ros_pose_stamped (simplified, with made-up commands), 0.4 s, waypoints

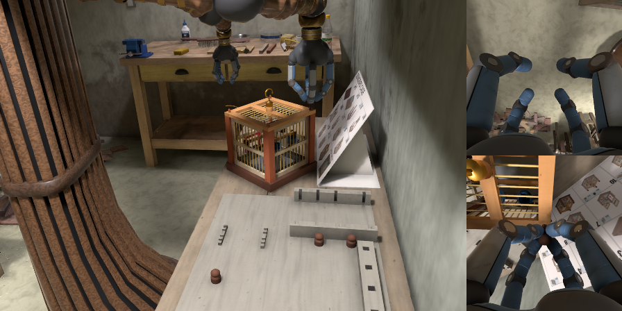R 713 117 265, -1 0 -100, 100 0 -1, 15, tips 0 -15 177, 17 0 178, -1 20 178, -18 0 178. L 367 940 107, -1 0 -100, 67 -74 -1, 60, tips 0 40 179, 40 0 179, 0 -40 178, -40 0 178. Camera 584 -1123 673, -9 89 -44, 100 7 -7
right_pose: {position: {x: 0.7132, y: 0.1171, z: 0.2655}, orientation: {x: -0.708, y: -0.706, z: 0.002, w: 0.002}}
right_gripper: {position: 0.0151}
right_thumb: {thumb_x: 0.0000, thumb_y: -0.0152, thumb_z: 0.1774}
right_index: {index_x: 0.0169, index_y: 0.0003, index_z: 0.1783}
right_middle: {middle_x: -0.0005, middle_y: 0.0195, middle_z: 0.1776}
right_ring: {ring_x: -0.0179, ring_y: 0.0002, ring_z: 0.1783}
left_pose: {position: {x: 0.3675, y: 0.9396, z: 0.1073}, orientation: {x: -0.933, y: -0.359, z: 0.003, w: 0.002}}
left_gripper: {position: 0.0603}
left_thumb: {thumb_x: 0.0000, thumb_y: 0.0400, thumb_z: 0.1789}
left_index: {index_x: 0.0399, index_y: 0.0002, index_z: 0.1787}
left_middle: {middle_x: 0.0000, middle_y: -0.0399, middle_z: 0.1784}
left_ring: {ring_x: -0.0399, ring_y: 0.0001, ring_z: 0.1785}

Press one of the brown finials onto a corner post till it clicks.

right_pose: {position: {x: 0.7127, y: 0.1174, z: 0.2594}, orientation: {x: -0.708, y: -0.707, z: 0.002, w: 0.002}}
right_gripper: {position: 0.0003}
right_thumb: {thumb_x: 0.0000, thumb_y: 0.0132, thumb_z: 0.1568}
right_index: {index_x: -0.0251, index_y: -0.0014, index_z: 0.1434}
right_middle: {middle_x: 0.0014, middle_y: -0.0214, middle_z: 0.1456}
right_ring: {ring_x: 0.0251, ring_y: 0.0012, ring_z: 0.1433}
left_pose: {position: {x: 0.3671, y: 0.9402, z: 0.1068}, orientation: {x: -0.933, y: -0.359, z: 0.003, w: 0.002}}
left_gripper: {position: 0.0599}
left_thumb: {thumb_x: 0.0000, thumb_y: 0.0400, thumb_z: 0.1785}
left_index: {index_x: 0.0400, index_y: 0.0002, index_z: 0.1786}
left_middle: {middle_x: 0.0000, middle_y: -0.0400, middle_z: 0.1784}
left_ring: {ring_x: -0.0400, ring_y: 0.0001, ring_z: 0.1785}
